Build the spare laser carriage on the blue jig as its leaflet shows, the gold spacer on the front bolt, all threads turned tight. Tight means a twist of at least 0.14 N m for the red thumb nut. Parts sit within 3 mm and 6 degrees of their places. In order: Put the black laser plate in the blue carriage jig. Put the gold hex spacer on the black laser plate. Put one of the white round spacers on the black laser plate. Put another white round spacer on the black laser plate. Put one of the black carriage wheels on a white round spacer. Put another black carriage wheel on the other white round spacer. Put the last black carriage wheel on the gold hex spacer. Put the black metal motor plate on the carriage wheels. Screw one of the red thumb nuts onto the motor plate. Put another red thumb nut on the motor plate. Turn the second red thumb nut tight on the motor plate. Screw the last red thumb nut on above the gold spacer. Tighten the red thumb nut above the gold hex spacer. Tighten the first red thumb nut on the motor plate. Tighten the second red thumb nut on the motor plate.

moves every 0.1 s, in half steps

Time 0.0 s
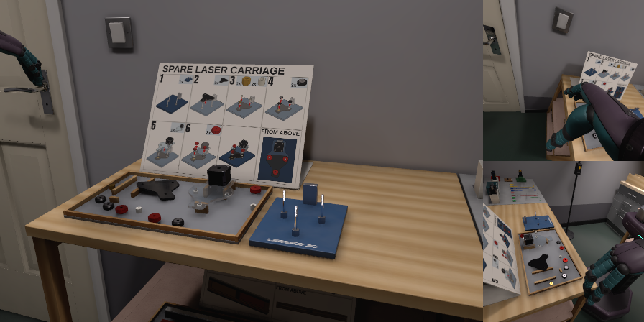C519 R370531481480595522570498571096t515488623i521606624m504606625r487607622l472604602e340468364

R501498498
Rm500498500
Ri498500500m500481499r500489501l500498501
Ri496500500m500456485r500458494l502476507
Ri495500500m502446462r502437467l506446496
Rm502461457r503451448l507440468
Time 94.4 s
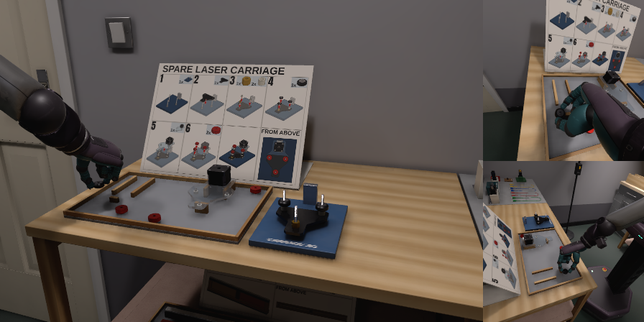C519 R420582462475593529575500566009t515530624i515565625m507544567r490541560l479541554e365472392

R565444469496516499500
R588436456494528498500
R608438448494538498500
R616446444492544497500
R620456442492548497500
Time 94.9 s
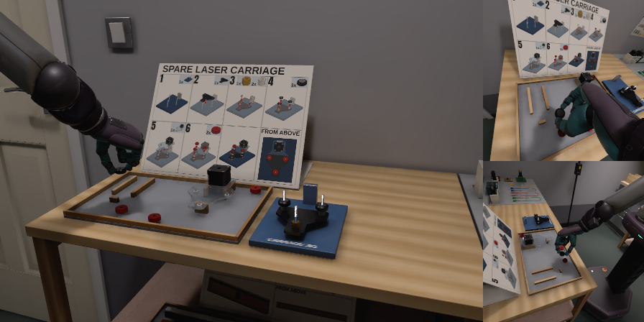C519 R437572454481594529586501551009t515530624i515565625m507544567r490541560l479541554e378459385

R622462443493550495500
R620468442495550497500t501504500i501496499r499501499e597462465
R617474442495550497500e580476475
R615482443497550498500t501504499e565488487
R613486445498550496500
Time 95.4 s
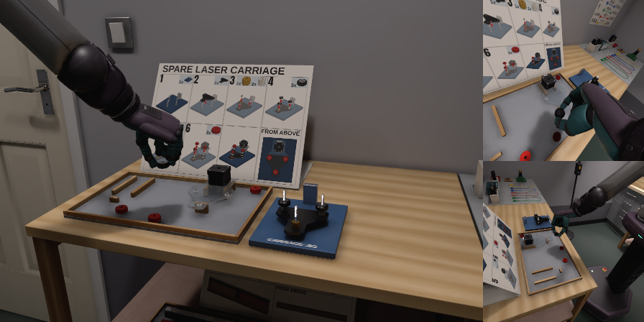C519 R461566443493595530598501519010t515530624i516564625m507544567r490541559l479541554e397451379

R613490445499552497500
R613490445501552498500
R615494443502552497500
R617496442502550497500
R617500442504550498500e544524528
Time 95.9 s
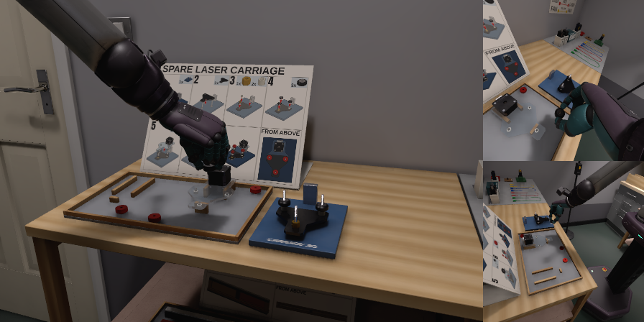C519 R482564434505595531599499487010t515530624i516565625m507544567r490541559l479541554e406452380

R619502444507550497500e550528530
R621508440507550497500e554534530
R624512440508550496500e563538529
R617518442507544497500e565540525
R603522449507534497500
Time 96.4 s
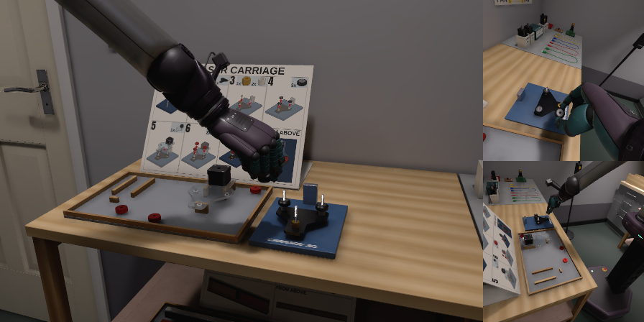C519 R509566422518593531588499452010t515530624i516564625m507544567r490541559l479541554e418459385

R578528461506522499500
R551530475504514498500
R526532487
R510532492
R502524497500500500500
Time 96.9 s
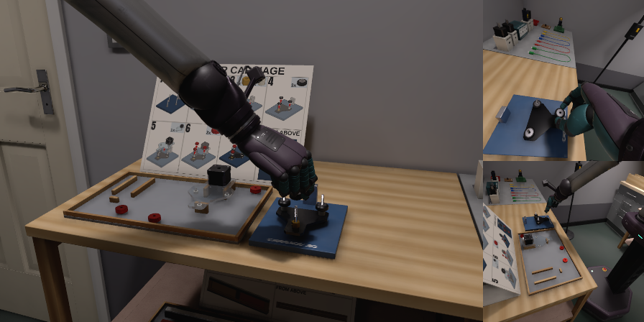C519 R520572417522593531582500443010t515530624i516564625m507544567r490541559l479541554e425465389

hold
hold
hold
R499500497
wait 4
R499500497
R498504499
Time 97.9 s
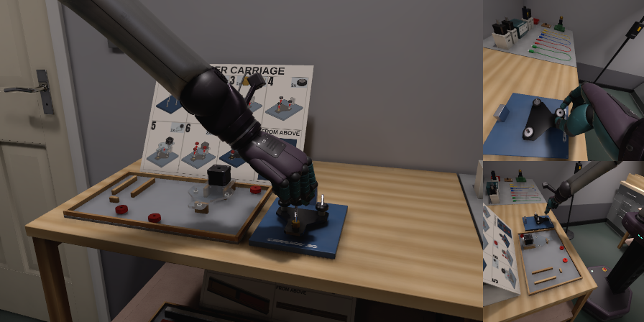C519 R520574417521593531582500443010t515530624i516564625m507544567r490541559l479541554e426466390

R498508499
R498510499
R499512497
R499512497
R499514497
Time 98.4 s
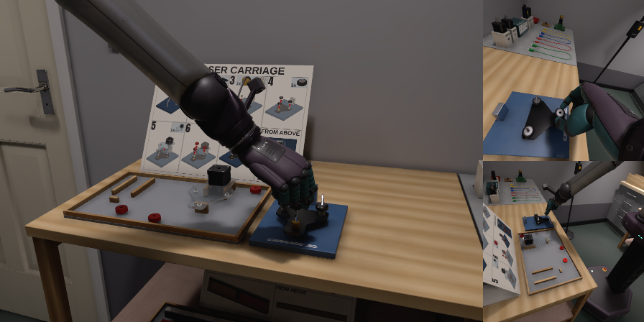C519 R520576417521593531582500443010t515530624i516564625m507544567r490541559l479541554e426467391

R499514497
R499516497
R499514497
R499514497
R498514499
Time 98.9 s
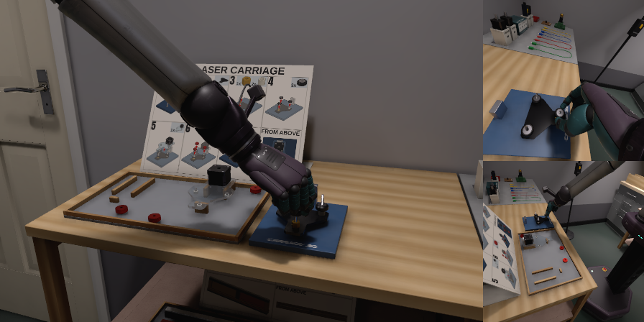C519 R520579417521593531582500443010t515530624i516564625m507544567r490541559l479541554e426469393

R498514499
R498514499
R499512497
R499510497
hold
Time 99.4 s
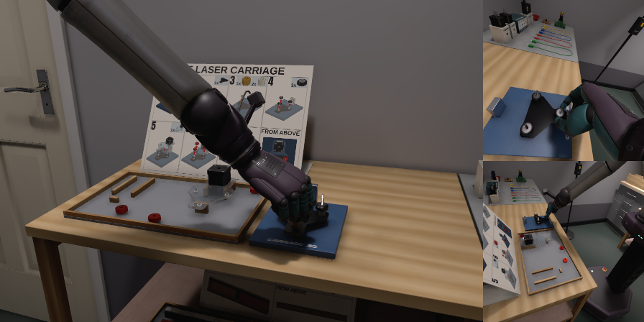C519 R519582417521593531582500443010t515530624i516564625m507544567r490541559l479541554e426471395

hold
hold
hold
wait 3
R498500499
hold
